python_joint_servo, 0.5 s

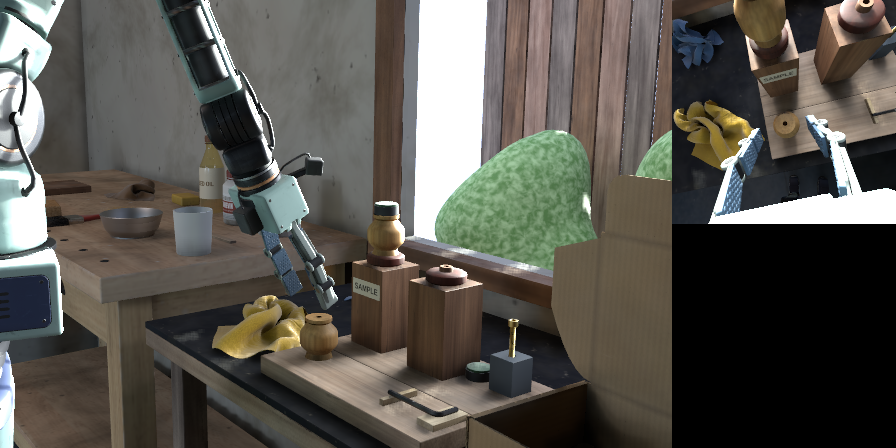R joints -42 29 -30 138 -51 -16 -123, 460 111 938, 43 11 -90, 25 -97 0, 76. Torso joints 428. Base. Camera 37 -978 1260, 39 90 -19, 92 -39 1
arm.servo_j([-0.734, 0.501, -0.525, 2.402, -0.889, -0.272, -2.150])
arm.gripper.move(0.076)
torso.move(0.428)
base.move(0.000, 0.000, 0.000)

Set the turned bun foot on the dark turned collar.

arm.servo_j([-0.765, 0.658, -0.560, 2.365, -0.787, -0.387, -2.195])
